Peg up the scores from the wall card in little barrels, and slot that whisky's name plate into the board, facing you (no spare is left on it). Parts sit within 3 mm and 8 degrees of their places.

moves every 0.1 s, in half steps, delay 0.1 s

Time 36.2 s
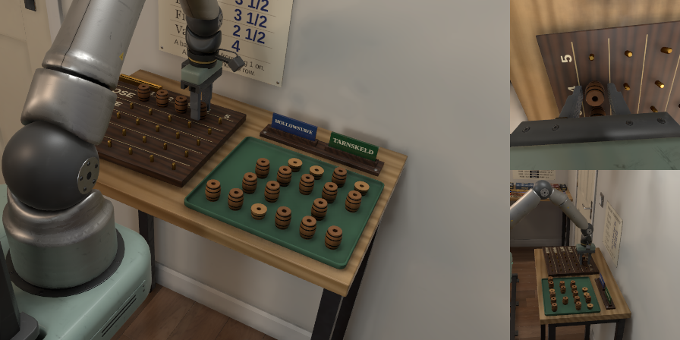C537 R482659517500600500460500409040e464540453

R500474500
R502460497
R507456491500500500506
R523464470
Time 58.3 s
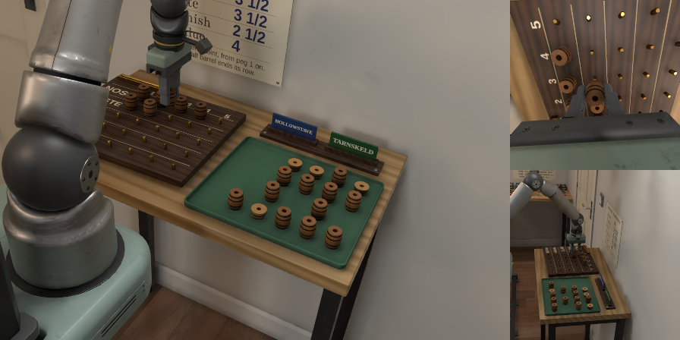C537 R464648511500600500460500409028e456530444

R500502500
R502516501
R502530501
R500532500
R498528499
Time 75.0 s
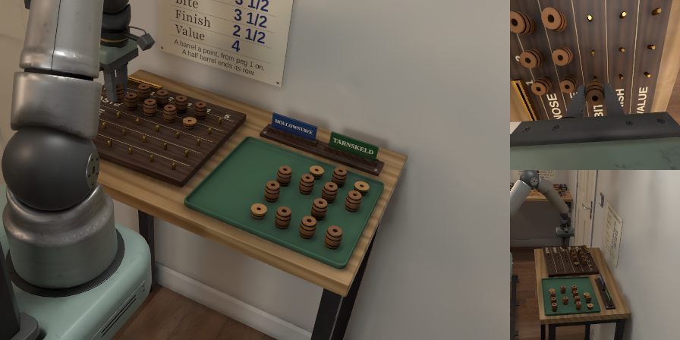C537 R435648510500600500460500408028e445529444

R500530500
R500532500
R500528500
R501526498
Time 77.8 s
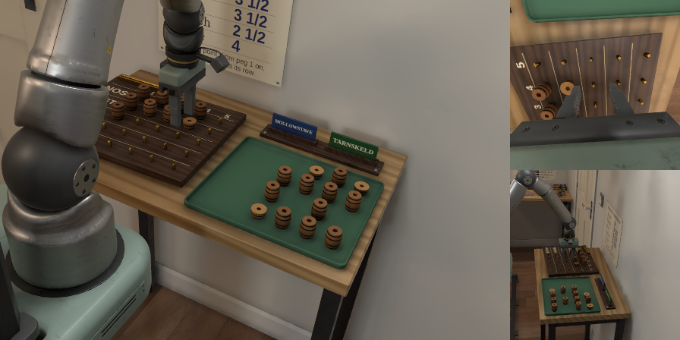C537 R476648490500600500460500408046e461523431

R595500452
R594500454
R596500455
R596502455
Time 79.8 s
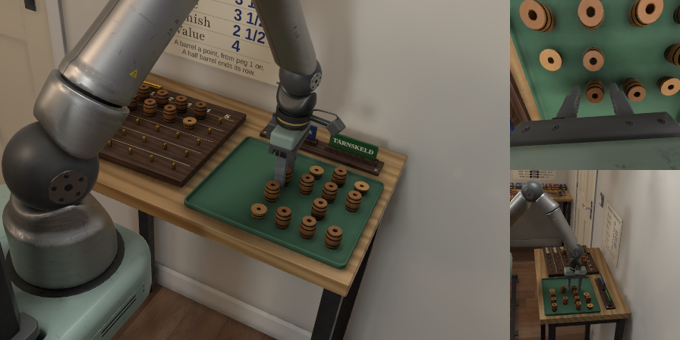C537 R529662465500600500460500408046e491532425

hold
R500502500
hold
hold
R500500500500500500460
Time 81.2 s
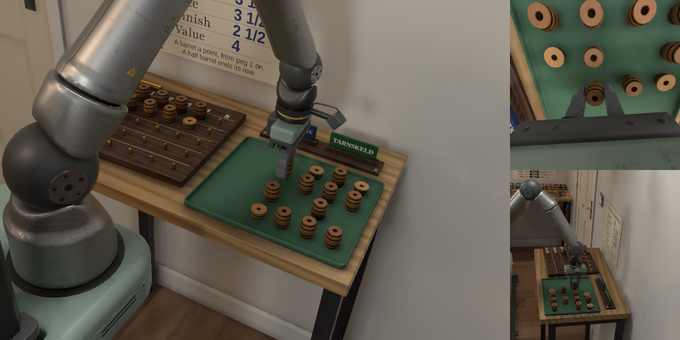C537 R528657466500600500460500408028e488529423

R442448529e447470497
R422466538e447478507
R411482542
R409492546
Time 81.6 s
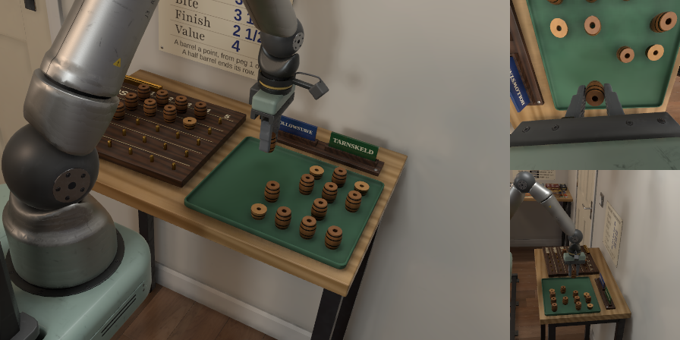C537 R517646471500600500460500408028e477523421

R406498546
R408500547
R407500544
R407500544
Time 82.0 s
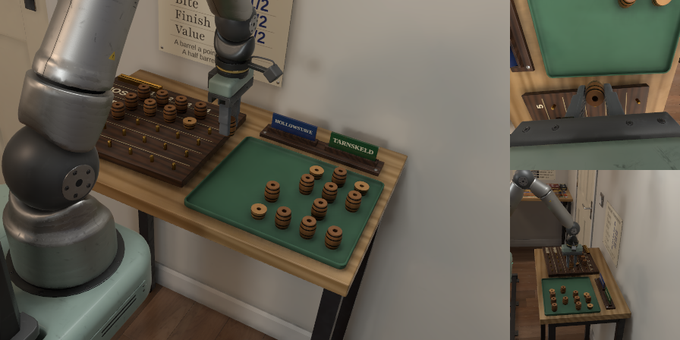C537 R496645481500600500460500408028e469521424

R407500544
R407500544
R407500544
R408502547
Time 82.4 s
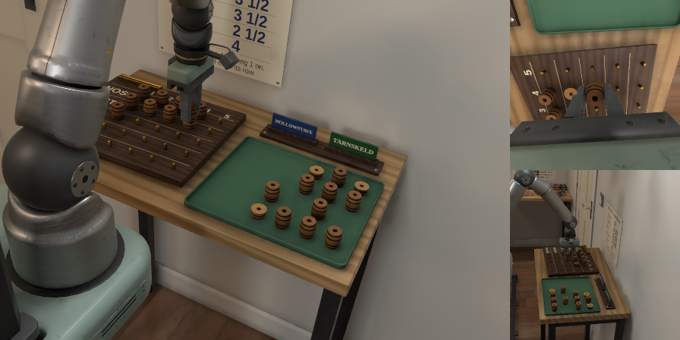C537 R475645491500600500460500408028e461522429

R409506546
R415510541
R427510535
R448512525
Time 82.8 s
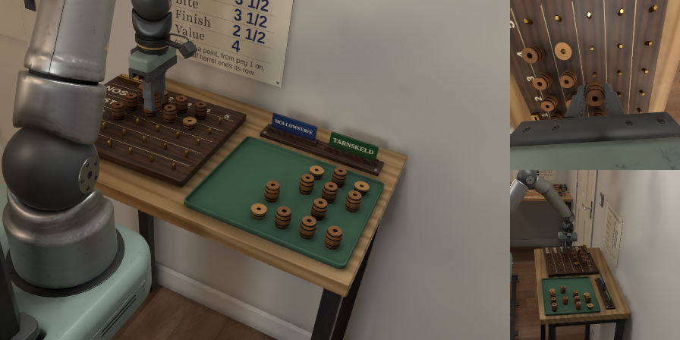C537 R455646500500600500460500408028e454524436

R467510517
R485506509
R496502502
hold
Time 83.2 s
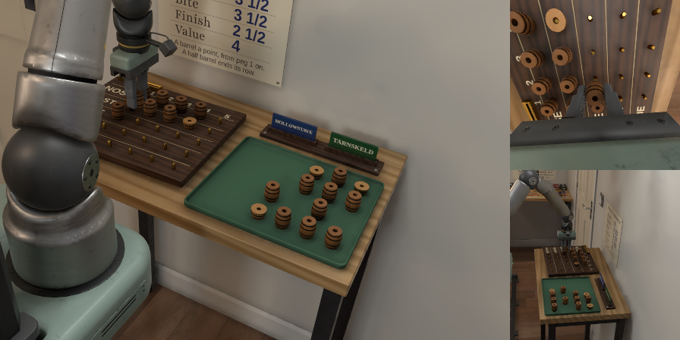C537 R447648505500600500460500408028e451527440

hold
R500516500
R500532500
R500534500
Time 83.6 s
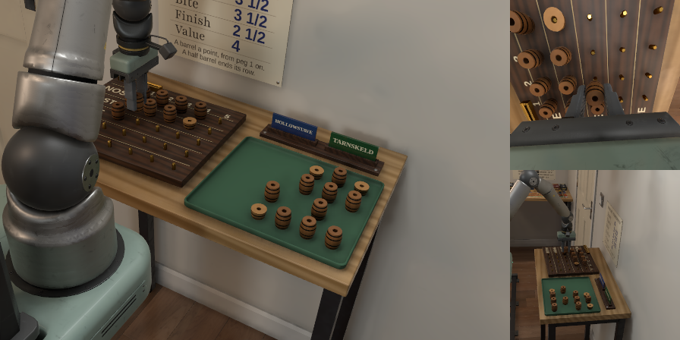C537 R447651504500600500460500408028e451527441

R501528498
R501524498
R500522500
R499518502
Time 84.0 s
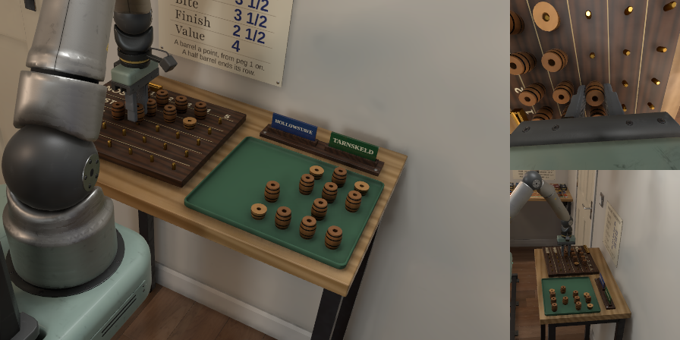C537 R447656504500600500460500408028e452530445

R500514500
hold
R500502500
hold
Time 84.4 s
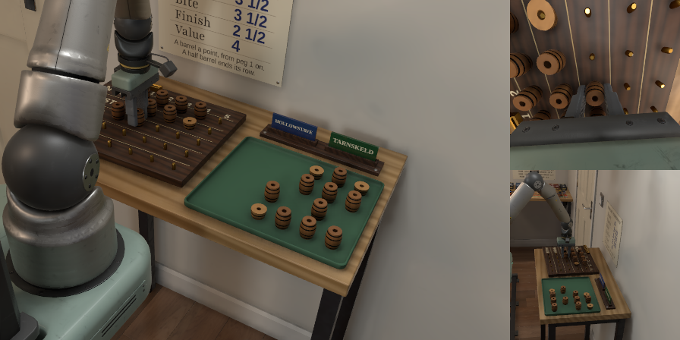C537 R447659504500600500460500408028e452531446

hold
R500500500500502500512
hold
hold
hold
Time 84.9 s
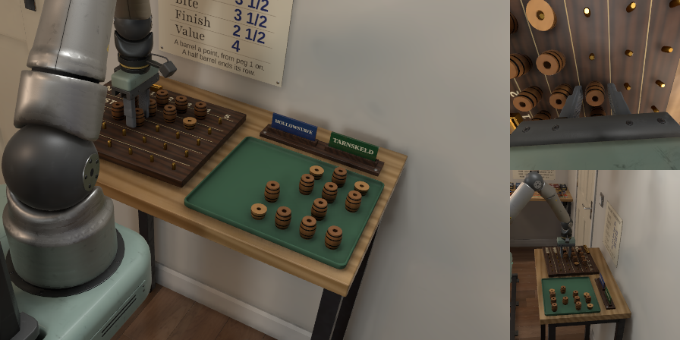C537 R447660504500600500459500409040e452531446

R500496500
R500486500
R500474500
R503462500
R509454495500500500506
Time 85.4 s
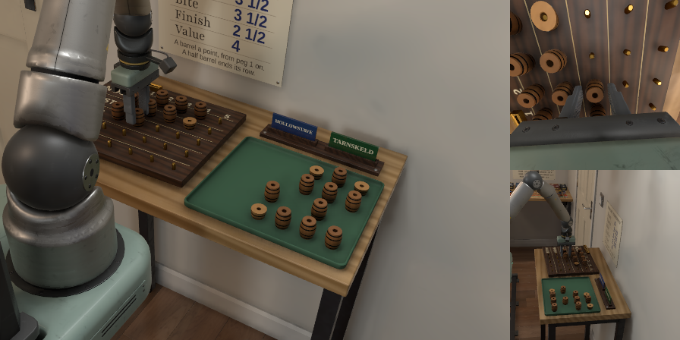C537 R447657504500600500459500409040e452530445

R530462478e505476464
R553476461e514476463
R572488450e525480461
R583494443e531482461
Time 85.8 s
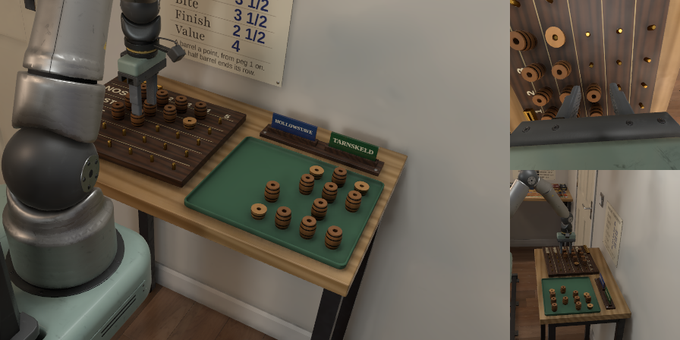C537 R452649501500600500459500409046e453525437

R586498438e531484461
R586500438e530486465
R585500439e529490466
R587500441
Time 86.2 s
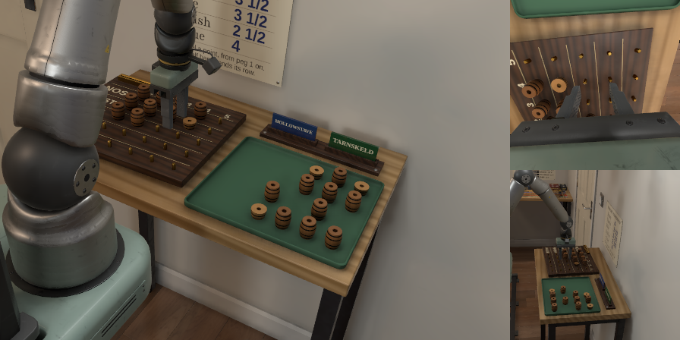C537 R472648487500600500459500409046e460521428

R585500439
R585500439
R586500438
R586502438
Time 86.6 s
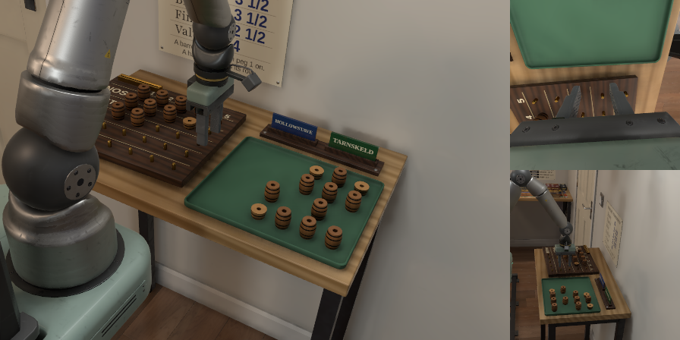C537 R489648475500600500459500409046e467519421

R585506439
R584510441
R577518446
R568524452
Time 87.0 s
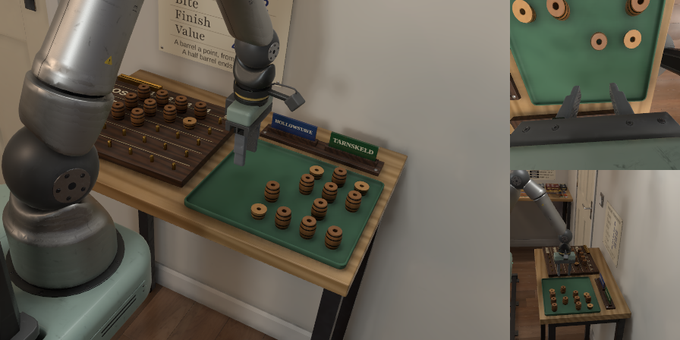C537 R510649460500600500459500409046e475520416

R550524465
R532522479
R515512491
R505504496
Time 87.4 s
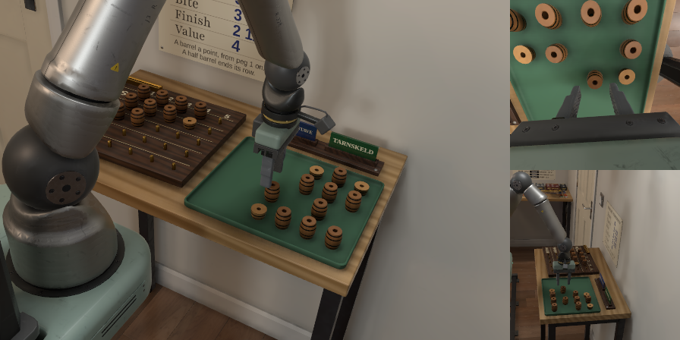C537 R521654452500600500459500409046e482523415

hold
hold
R499516502
R499534502
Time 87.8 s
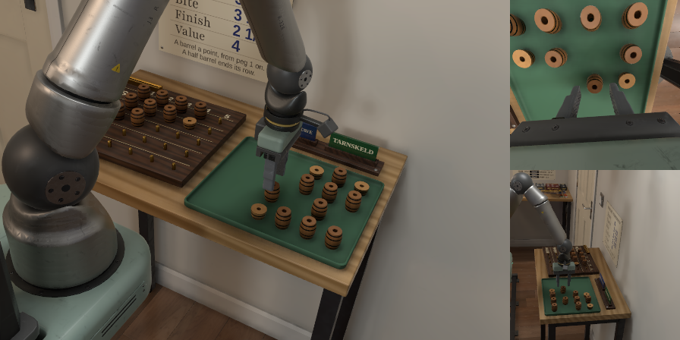C537 R522655452500600500459500409046e483523415

R500538500
R500532500
R500522500
R500512500
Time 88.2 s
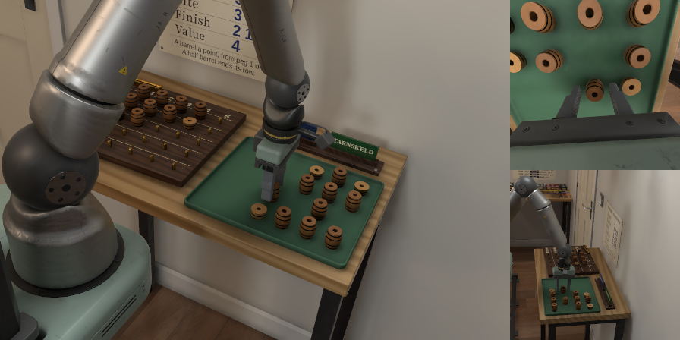C537 R522661452500600500459500409046e487527418

R500506500
R500502500
hold
hold
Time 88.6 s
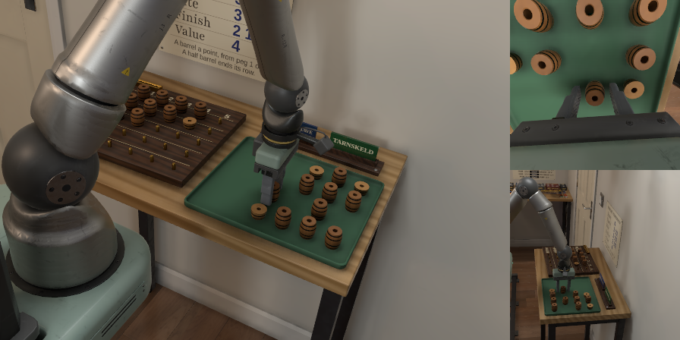C537 R522664452500600500459500409046e488528419

R500500500500500500460
R500500500500500500460
R500500500500500500470
hold
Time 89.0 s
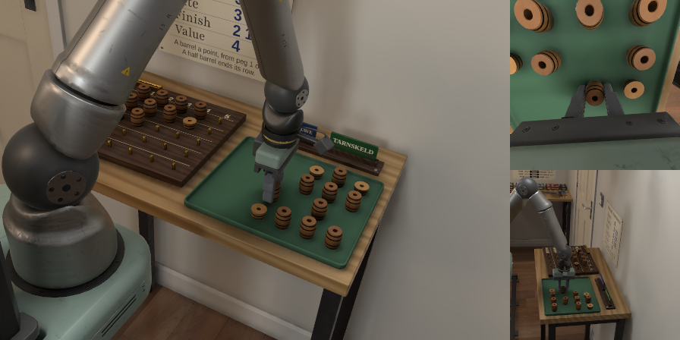C537 R522664452500600500459500409028e488528419

R500498500
R500484500
R500466500
R495450504
R487440510
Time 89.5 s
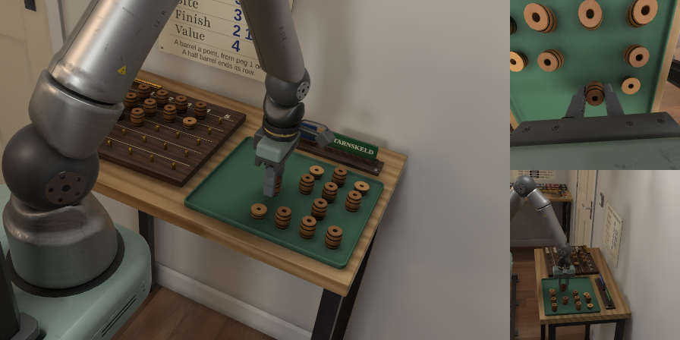C537 R522660452500600500459500409028e486526417

R469440524
R448448538
R429466552
R421482560
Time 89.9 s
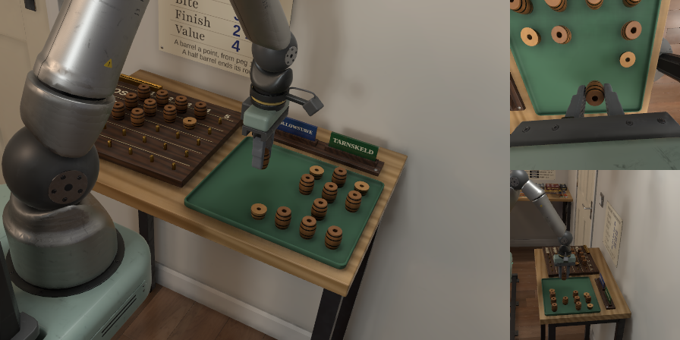C537 R514646458500600500459500409028e476520413

R420494564
R418498563
R419500561
R418500563e470504532
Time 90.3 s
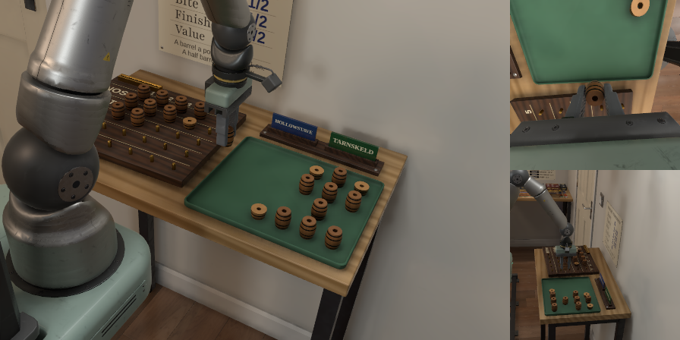C537 R495645472500600500459500409028e469519418

R417500562
R417500562
R419502561
R419506561
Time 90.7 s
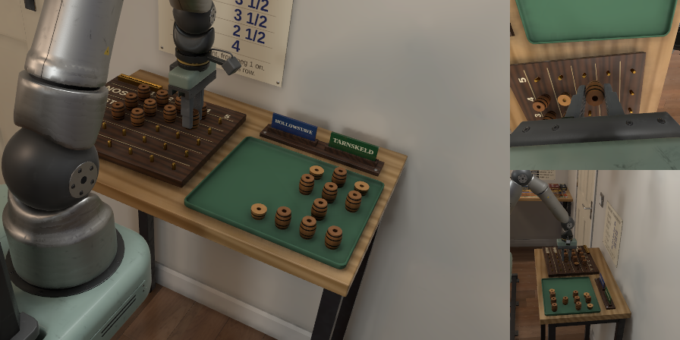C537 R477645485500600500459500409028e462520425

R426508556
R435512548
R453512534
R470510522
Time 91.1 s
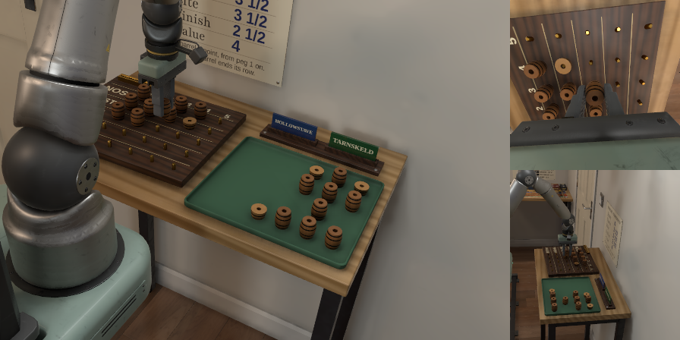C537 R462647497500600500459500409028e457523433

R486506512
hold
hold
hold
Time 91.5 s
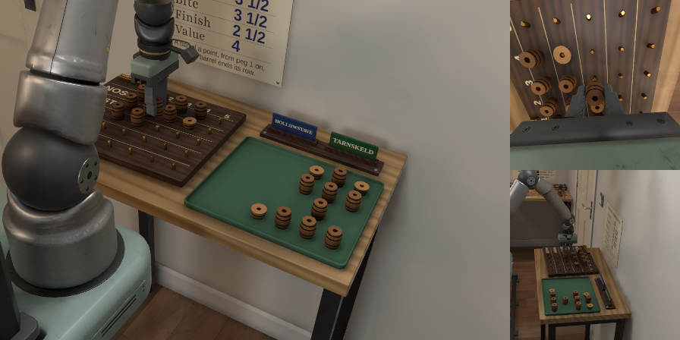C537 R459648499500600500459500409028e456525436

hold
R501516498
R500532500499498502500
R500534500
R500528500500500500500
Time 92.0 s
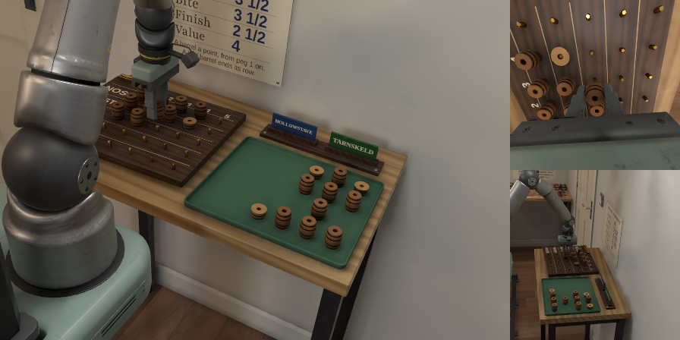C537 R459652499500600500460500408028e457526438

R500524500
R500524500
R500518500
R500514500
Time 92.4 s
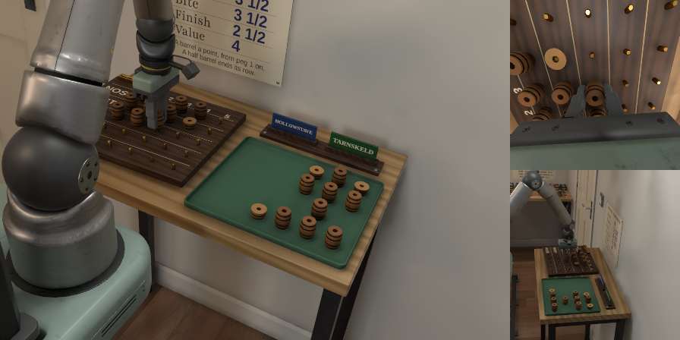C537 R459658499500600500460500408028e458529442

hold
hold
hold
R500500500500500500512
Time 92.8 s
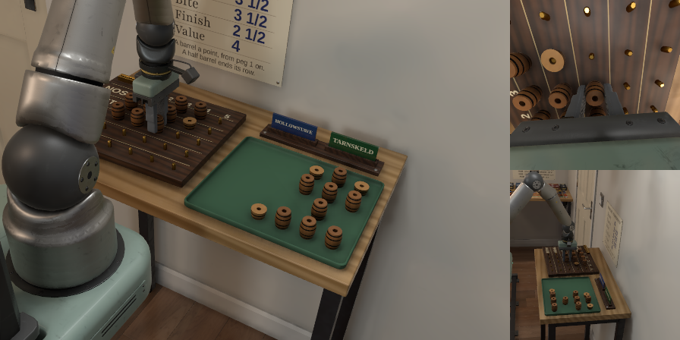C537 R459659499500600500460500408028e458530443

hold
hold
hold
R500492500
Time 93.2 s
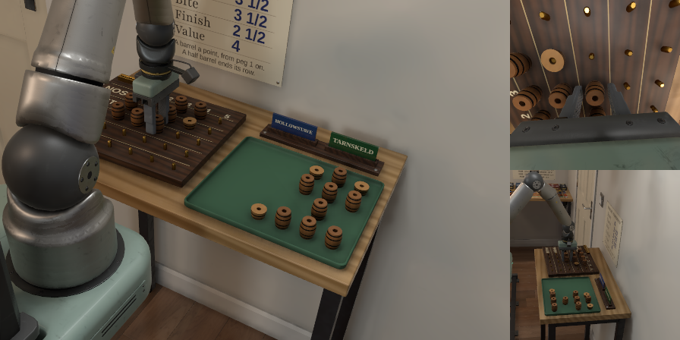C537 R459659499500600500460500408040e458530443

R500480500
R501468498
R504458495
R516458482500500500506
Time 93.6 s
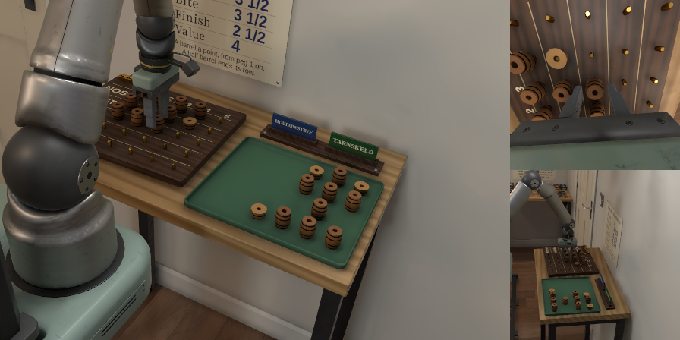C537 R459654499500600500460500408040e458528440

R536470460
R555482442
R568490429
R573496422
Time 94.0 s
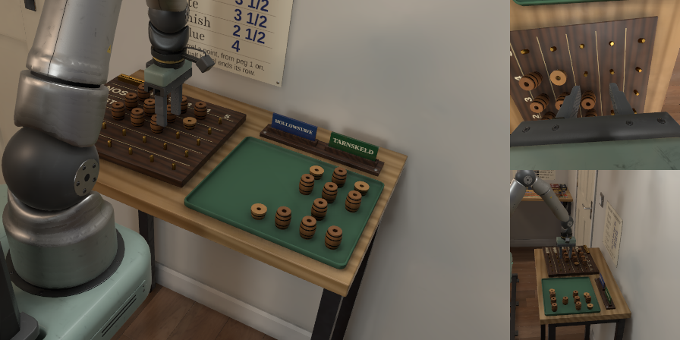C537 R467648491500600500460500408046e459522431

R574498421
R574500418
R574500418
R574500421
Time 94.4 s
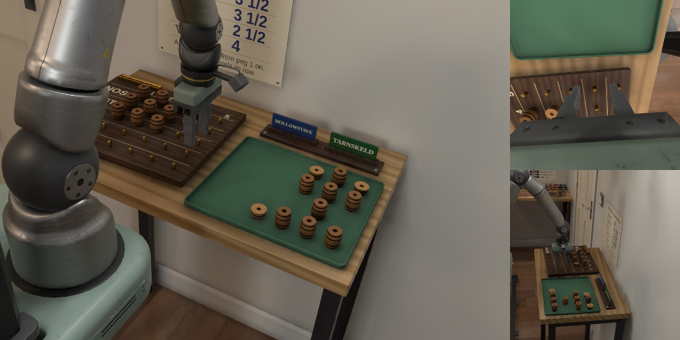C537 R483648474499600500460500408046e464518420

R574500421
R575502419
R575508419
R571516426
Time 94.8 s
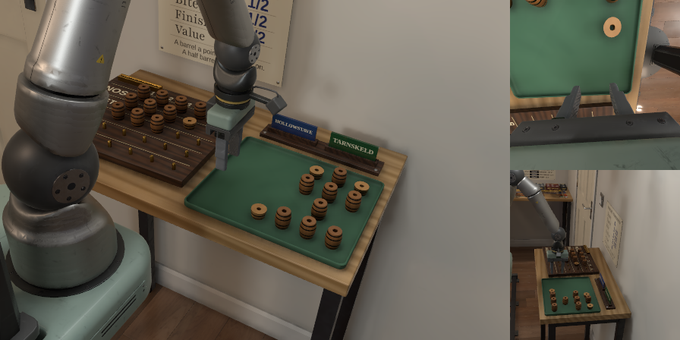C537 R502648454499600500460500408046e469517412

R563522432
R551524444
R535524461e524510501
R519518479e515508507
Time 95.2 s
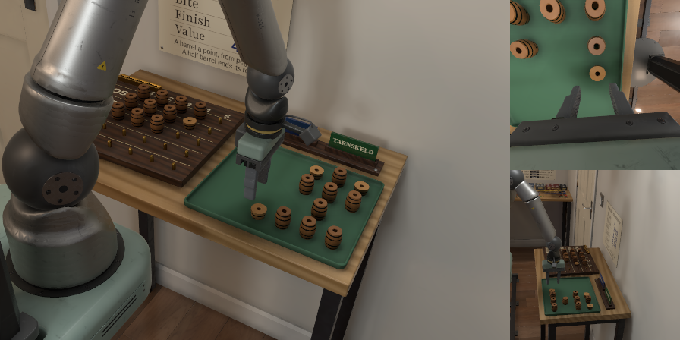C537 R514653440499600500460500408046e476518408

R508508493
hold
hold
R500518500
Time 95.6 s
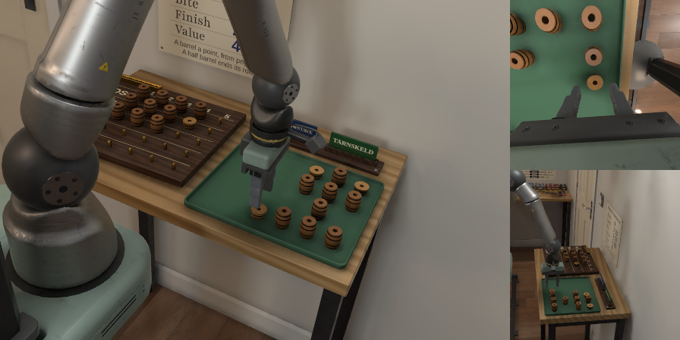C537 R516655438500600500460500408046e478519409

R500538500
R499544502
R499538502
R500524500
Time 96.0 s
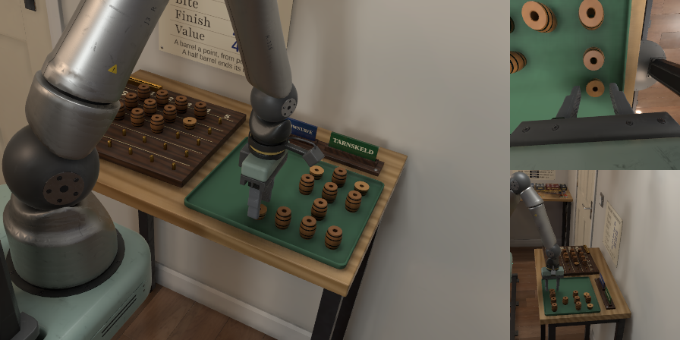C537 R516662438499600500460499408046e483522412

R500512500
hold
R500502500
hold
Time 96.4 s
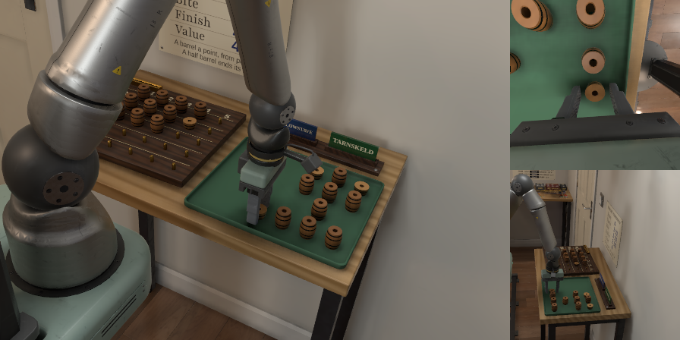C537 R516665438500600500460500408046e486524414

hold
R500498500501500498460
R500500500501500498460
R500500500500500500463
hold
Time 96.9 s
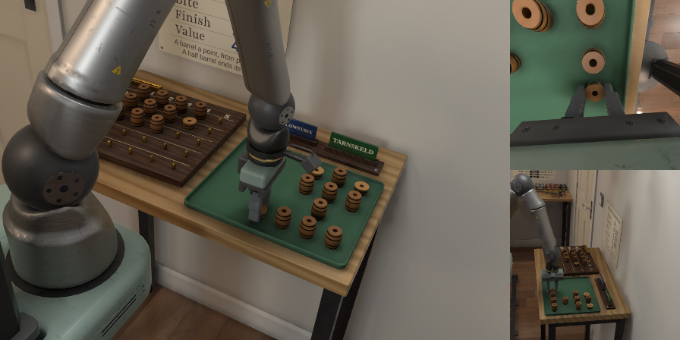C537 R516665438500600500460500408029e486524414

R500498500
R500484500
R500468500
R496450505
